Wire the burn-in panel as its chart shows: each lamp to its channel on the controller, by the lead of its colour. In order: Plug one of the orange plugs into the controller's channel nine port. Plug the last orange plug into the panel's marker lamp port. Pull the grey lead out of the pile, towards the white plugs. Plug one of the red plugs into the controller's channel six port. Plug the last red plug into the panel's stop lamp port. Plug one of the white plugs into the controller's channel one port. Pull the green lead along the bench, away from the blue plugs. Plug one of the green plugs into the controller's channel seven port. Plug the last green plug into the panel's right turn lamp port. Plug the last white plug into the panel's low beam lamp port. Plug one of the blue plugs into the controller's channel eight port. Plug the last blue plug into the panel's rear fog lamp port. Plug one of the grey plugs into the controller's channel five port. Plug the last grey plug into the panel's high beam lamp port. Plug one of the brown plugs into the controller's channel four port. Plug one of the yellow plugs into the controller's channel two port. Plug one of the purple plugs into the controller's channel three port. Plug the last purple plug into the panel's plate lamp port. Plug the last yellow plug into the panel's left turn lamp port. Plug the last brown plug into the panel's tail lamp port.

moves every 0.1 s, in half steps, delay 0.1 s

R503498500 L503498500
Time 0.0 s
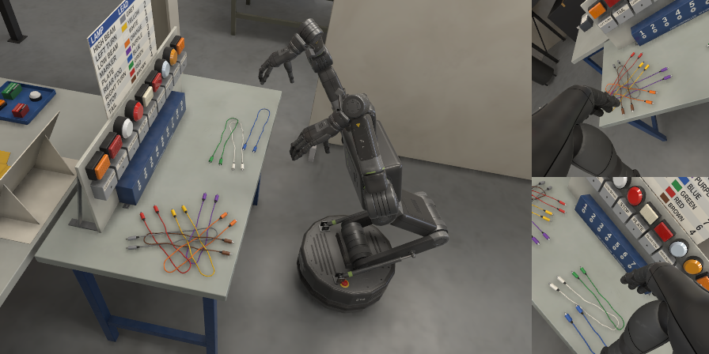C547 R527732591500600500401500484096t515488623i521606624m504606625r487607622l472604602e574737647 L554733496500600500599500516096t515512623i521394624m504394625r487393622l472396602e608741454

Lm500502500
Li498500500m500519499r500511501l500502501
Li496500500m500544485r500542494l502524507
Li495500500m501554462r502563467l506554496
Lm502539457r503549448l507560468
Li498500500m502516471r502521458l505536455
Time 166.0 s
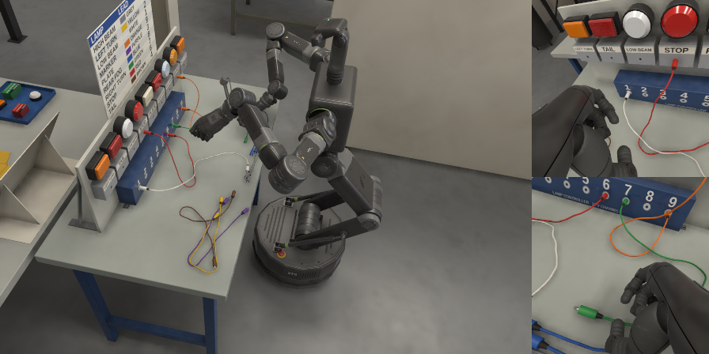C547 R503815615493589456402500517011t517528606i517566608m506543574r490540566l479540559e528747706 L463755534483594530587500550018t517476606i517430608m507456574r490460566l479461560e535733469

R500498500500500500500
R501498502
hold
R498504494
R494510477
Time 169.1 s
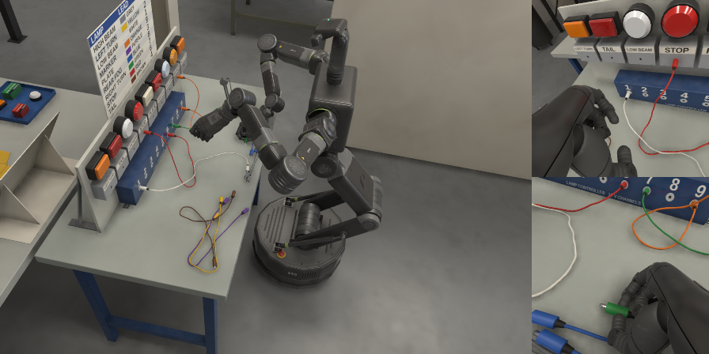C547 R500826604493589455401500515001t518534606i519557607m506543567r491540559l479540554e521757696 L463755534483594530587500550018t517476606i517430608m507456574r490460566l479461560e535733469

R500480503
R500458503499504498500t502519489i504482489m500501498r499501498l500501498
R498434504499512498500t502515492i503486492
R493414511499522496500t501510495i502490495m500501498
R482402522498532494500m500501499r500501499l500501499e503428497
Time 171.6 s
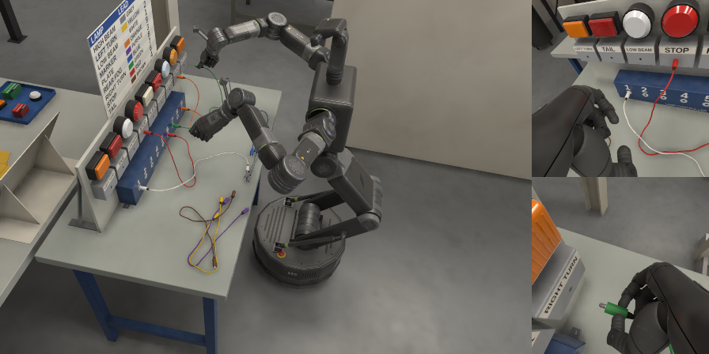C547 R441777670451585479516533593002t518534606i519556608m506545562r490543556l478542550e525732699 L463756534483594530587500550018t517476606i517430608m507456574r490460566l479461560e535733469

Rt501511495i502490495
Rt501510495i502491495
hold
hold
hold
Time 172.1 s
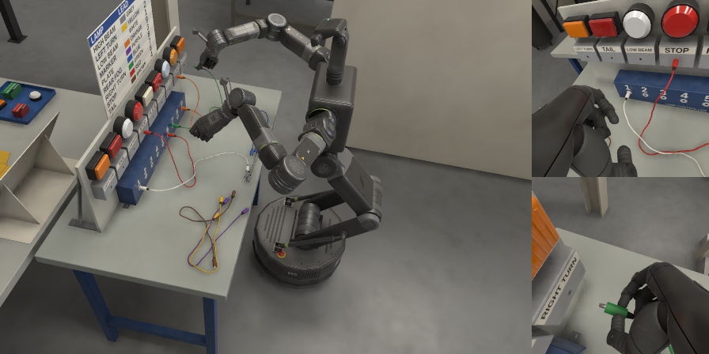C547 R440779671450584479516532593002t518534606i519557608m506545562r490543555l478542550e525733699 L463755534483594530587500550018t517476606i517430608m507456574r490460566l479461560e535733469

R504498502
hold
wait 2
R484496505498504494500
R463496509496506488500
R455498508497504490500
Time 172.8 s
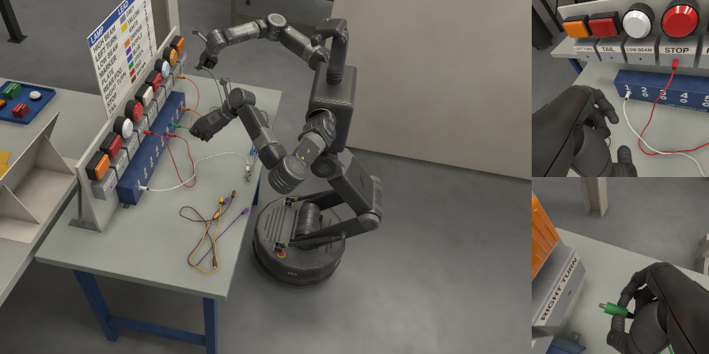C547 R439779672451585480517532593002t518534606i519557608m506545562r490543555l478542550e525733698 L463755534483594530587500550018t517476606i517430608m507456574r490460566l479461560e535733469

R462500507t501512493i501488493
R475498507500500500500t501514492i502487492
R487496506t501511495i498490494
R491496505
R493498503t504510495i500491495
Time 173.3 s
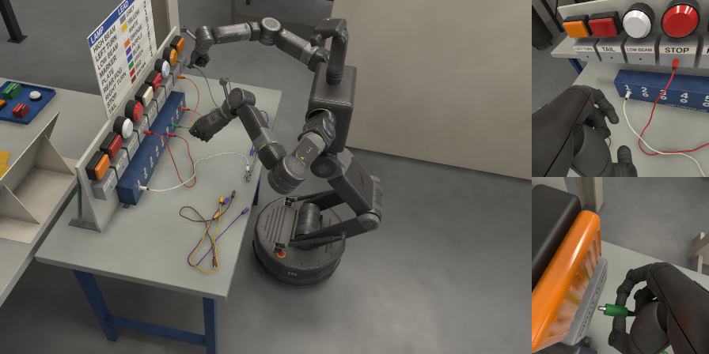C547 R430779673455587479521533592002t517534606i521556608m506545562r490543555l478542550e519734690 L463755534483594530587500550018t517476606i517430608m507456574r490460566l479461560e535733469

R495498504
hold
Rt502513493i501489493
Rt502515492i501487492
Rt502517491i502485491
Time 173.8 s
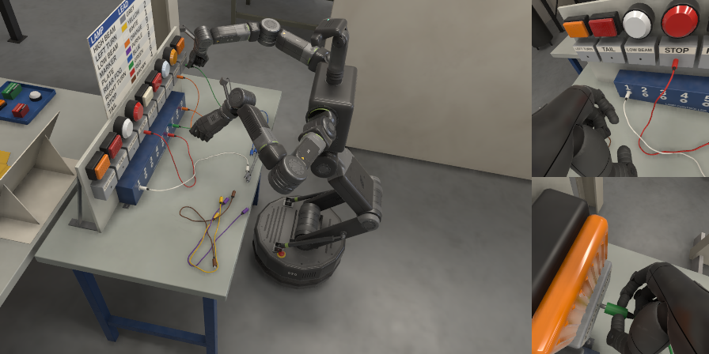C547 R429779673455587479520533592002t518534606i519557608m506545562r490543555l478542550e518734689 L463755534483594530587500550018t517476606i517430608m507456574r490460566l479461560e535733469

Rt502515492i502487492
Rt503516490i502485490
Rt503518489i502483489
Rt504524484i505479484l500500501
R498496504t504525484i505478484
